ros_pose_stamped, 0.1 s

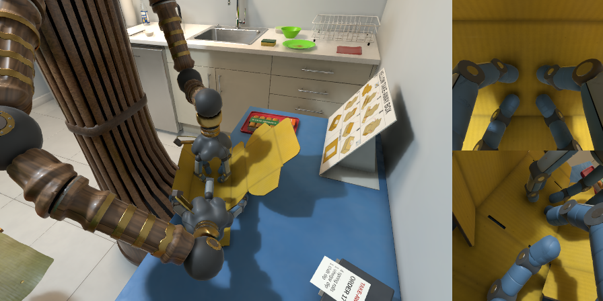R 539 -284 815, -39 81 -44, 92 39 -8, 195, tips 0 -117 177, 45 0 179, 9 109 180, 29 0 135. L 496 -162 801, 0 0 -100, -92 38 0, 39, tips 0 29 179, 29 0 179, 0 -30 179, -30 0 179. Base. Camera 802 -721 1408, -33 71 -62, 92 39 -3
right_pose: {position: {x: 0.5393, y: -0.2841, z: 0.8152}, orientation: {x: -0.486, y: -0.694, z: -0.263, w: 0.462}}
right_gripper: {position: 0.1954}
right_thumb: {thumb_x: 0.0000, thumb_y: -0.1169, thumb_z: 0.1767}
right_index: {index_x: 0.0448, index_y: 0.0000, index_z: 0.1788}
right_middle: {middle_x: 0.0091, middle_y: 0.1090, middle_z: 0.1798}
right_ring: {ring_x: 0.0290, ring_y: -0.0003, ring_z: 0.1354}
left_pose: {position: {x: 0.4959, y: -0.1618, z: 0.8013}, orientation: {x: 0.555, y: -0.832, z: -0.001, w: 0.001}}
left_gripper: {position: 0.0394}
left_thumb: {thumb_x: 0.0000, thumb_y: 0.0294, thumb_z: 0.1793}
left_index: {index_x: 0.0293, index_y: 0.0000, index_z: 0.1791}
left_middle: {middle_x: -0.0001, middle_y: -0.0296, middle_z: 0.1790}
left_ring: {ring_x: -0.0296, ring_y: -0.0001, ring_z: 0.1791}
base: {forward: 0.0000, left: 0.0000, turn_left: 0.000}

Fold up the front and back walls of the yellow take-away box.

right_pose: {position: {x: 0.5387, y: -0.2837, z: 0.8150}, orientation: {x: -0.484, y: -0.696, z: -0.263, w: 0.462}}
right_thumb: {thumb_x: 0.0000, thumb_y: -0.1200, thumb_z: 0.1751}
right_index: {index_x: 0.0456, index_y: 0.0000, index_z: 0.1787}
right_middle: {middle_x: -0.0010, middle_y: 0.1033, middle_z: 0.1813}
right_ring: {ring_x: 0.0289, ring_y: -0.0003, ring_z: 0.1359}
left_pose: {position: {x: 0.4952, y: -0.1618, z: 0.7925}, orientation: {x: 0.555, y: -0.832, z: 0.001, w: -0.001}}
left_gripper: {position: 0.0398}
left_thumb: {thumb_x: 0.0000, thumb_y: 0.0297, thumb_z: 0.1799}
left_index: {index_x: 0.0298, index_y: -0.0016, index_z: 0.1796}
left_middle: {middle_x: -0.0004, middle_y: -0.0300, middle_z: 0.1788}
left_ring: {ring_x: -0.0297, ring_y: -0.0001, ring_z: 0.1796}
base: {forward: -0.0001, left: 0.0000, turn_left: 0.000}
